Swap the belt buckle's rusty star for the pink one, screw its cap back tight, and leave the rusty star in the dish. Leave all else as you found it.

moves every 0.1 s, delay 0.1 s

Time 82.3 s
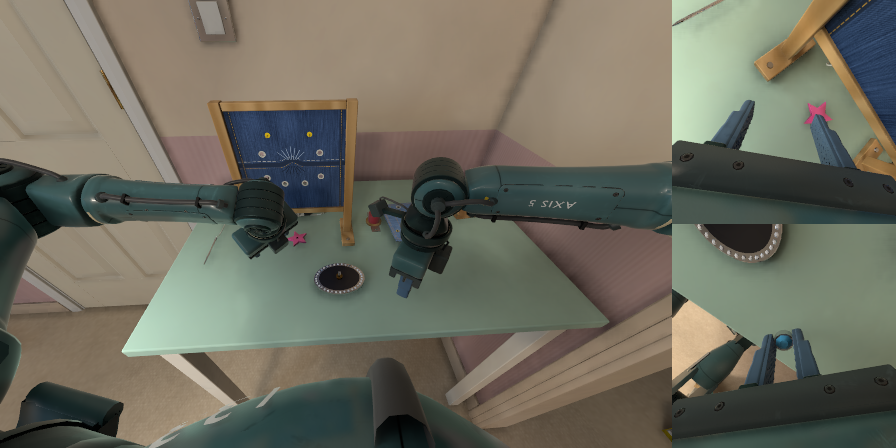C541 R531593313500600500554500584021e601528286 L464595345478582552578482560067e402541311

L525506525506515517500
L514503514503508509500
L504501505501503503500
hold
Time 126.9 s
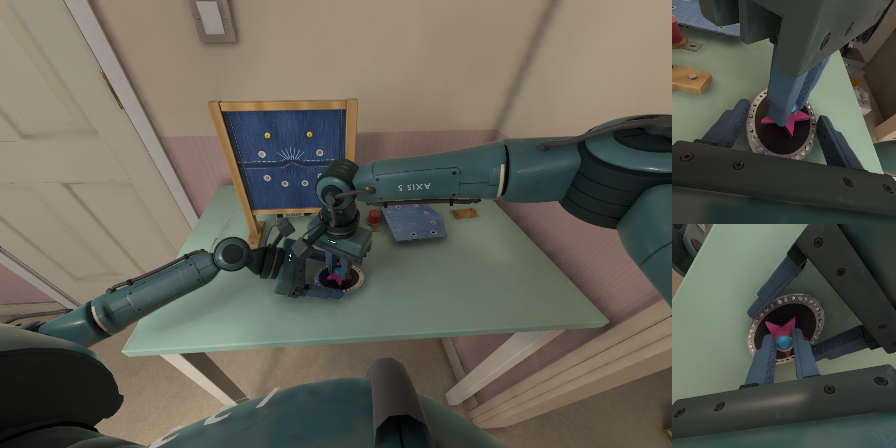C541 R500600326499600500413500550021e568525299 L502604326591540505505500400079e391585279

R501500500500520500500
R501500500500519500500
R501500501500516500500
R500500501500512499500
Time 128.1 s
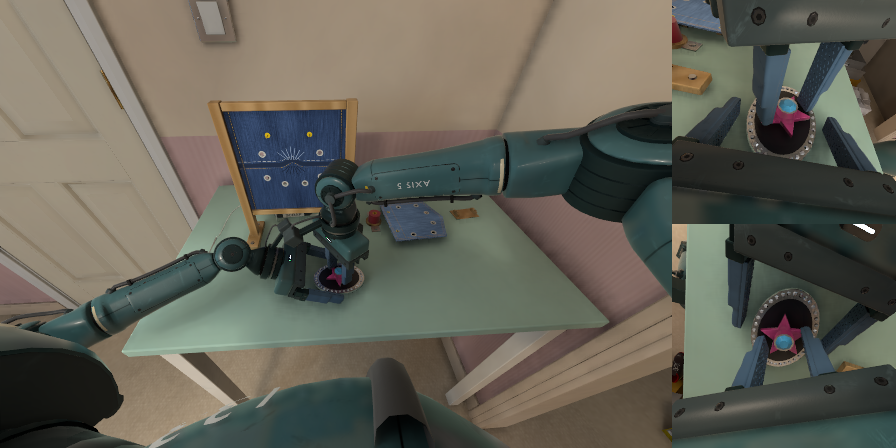C541 R500600326500600500439500580040e567523299 L502604326591540505505500400098e391585279

R500485500 L487497500
R502472499 L476493499
R509461495 L469483498
R516458490 L467475497
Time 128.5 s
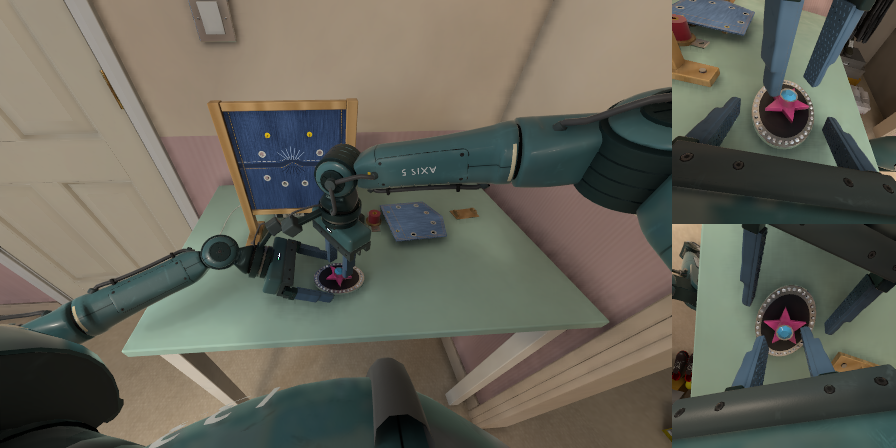C541 R501592326500600500439500580040e568520298 L495602326591541505506500400098e388582277

R518462489 L472473498
R515471491 L479479498e484476493
R509484495 L489488499e491485497
hold
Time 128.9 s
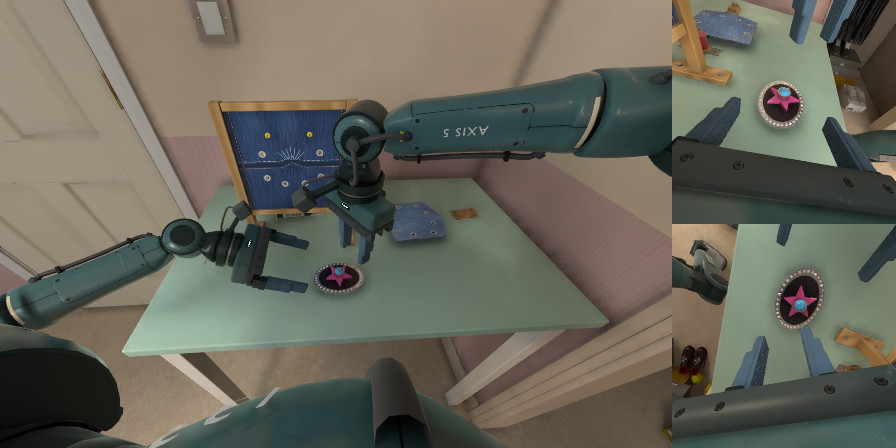C541 R508578322500600500440500580040e576511293 L484592325591541505506500400098e379571273

hold
L500500501
hold
hold
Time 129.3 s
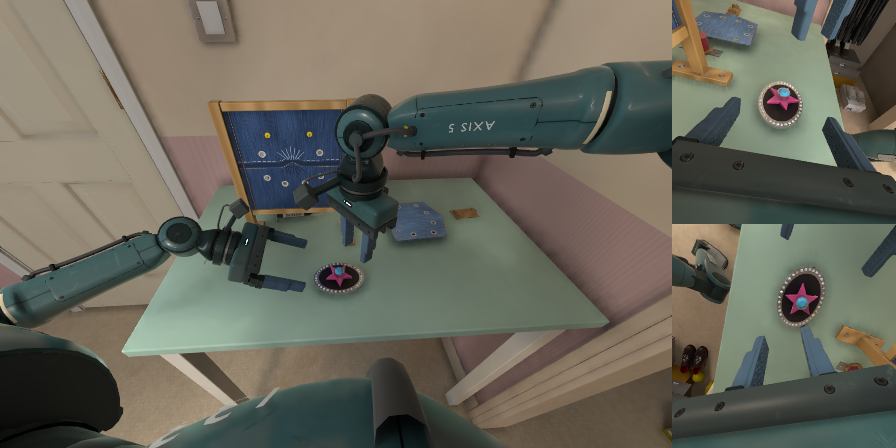C541 R508577322500600500439500580040e577510293 L484591325591541505506500400098e378570272

hold
hold
hold
hold
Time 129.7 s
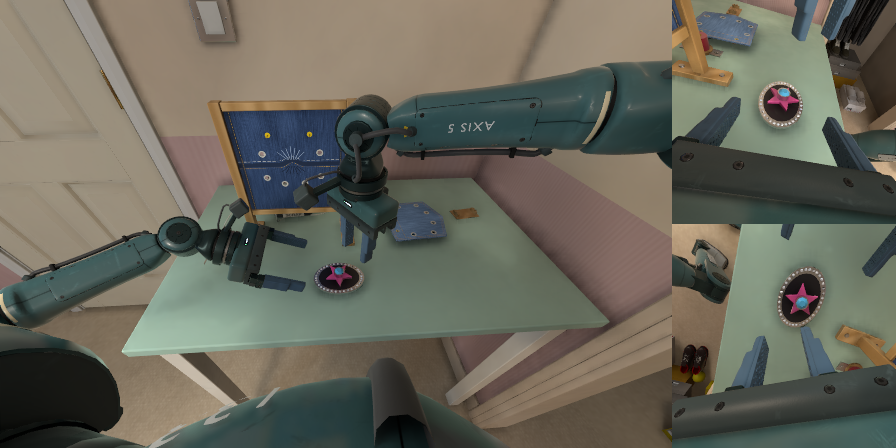C541 R508577322500600500439500580040e577510293 L484591325591541505506500400098e378570272

hold
hold
hold
hold
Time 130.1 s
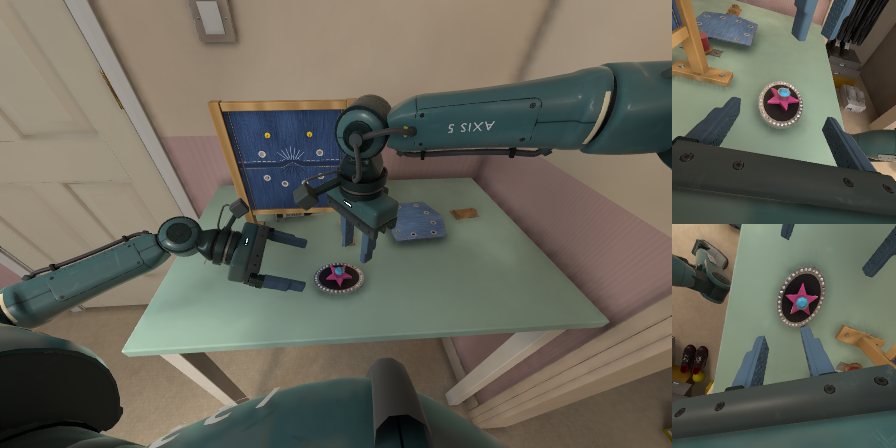C541 R508577322500600500439500580040e577510293 L484591325591541505506500400098e378570272

done
